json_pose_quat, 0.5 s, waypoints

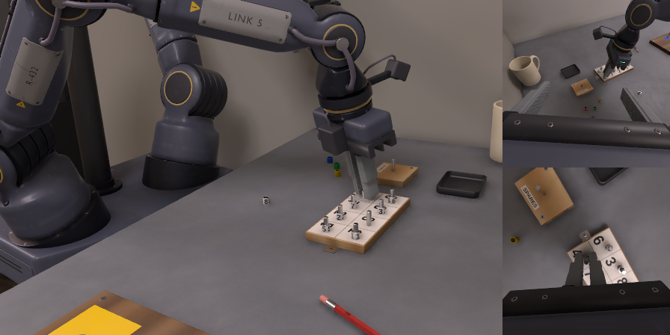R 525 82 29, 9 24 -97, 93 -36 0, 9. L 358 240 215, 81 -34 -47, -43 -90 -10, 110. Camera 858 -542 318, -62 71 -34, 76 64 -6
{"right": {"position": [0.525, 0.082, 0.029], "rotation": [0.073, -0.816, -0.563, -0.107], "gripper": 0.009}, "left": {"position": [0.358, 0.240, 0.215], "rotation": [0.070, 0.830, -0.217, 0.508], "gripper": 0.110}}

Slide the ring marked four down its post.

{"right": {"position": [0.524, 0.081, 0.030], "gripper": 0.022}, "left": {"rotation": [0.070, 0.830, -0.217, 0.509]}}
